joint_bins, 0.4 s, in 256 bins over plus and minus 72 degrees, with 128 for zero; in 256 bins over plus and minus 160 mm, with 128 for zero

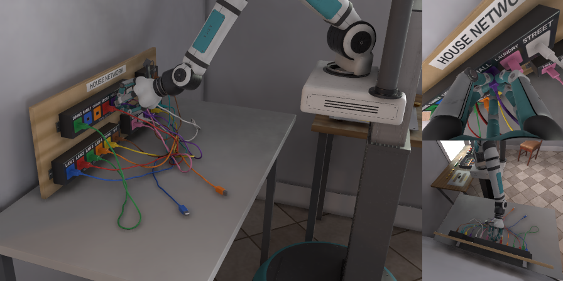R joints -33 44 105 -131 40 -26, 716 282 185, 89 0 -45, -45 0 -89, 8, tips 0 -11 143, 13 1 144, 5 11 146, -5 11 145, -11 1 144. Torso joints 731. Base. Camera -4 1532 707, 29 -86 -41, -95 -33 3

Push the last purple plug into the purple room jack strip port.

128 128 129 128 129 129 39 128 117 138 142 126 147 136 140 150 121 139 148 115 126 148 128 128 128 128
